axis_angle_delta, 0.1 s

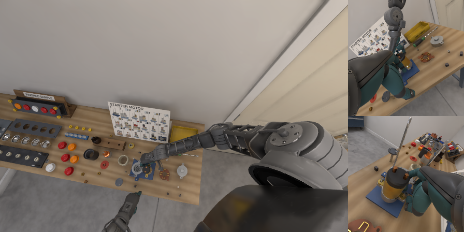R 396 -6 67, -10 12 -99, 78 63 0, 0, tips 8 36 106, 27 57 108, 6 44 74, -10 41 66. L 281 159 173, 0 0 -100, -46 89 0, 36, tips 15 -12 124, 16 -82 126, 6 -43 74, -10 -40 66. Base. Camera 201 -46 1027, 28 -32 -90, -75 -66 0

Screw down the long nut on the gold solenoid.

right position: -0.5 0.1 -0.1; rotation: 0.10 0.50 0.86 0.3; thumb: 0.7 0.7 -0.1; index: -0.5 -0.8 -0.3; middle: 0.0 0.0 -0.1; ring: 0.0 0.0 0.0
left position: -0.1 0.0 0.0; gripper: 3.6; thumb: 0.0 0.0 0.0; index: 0.0 0.0 0.0; middle: 0.0 0.0 0.0; ring: 0.0 0.0 0.0
base: 0.0 0.0 0.0
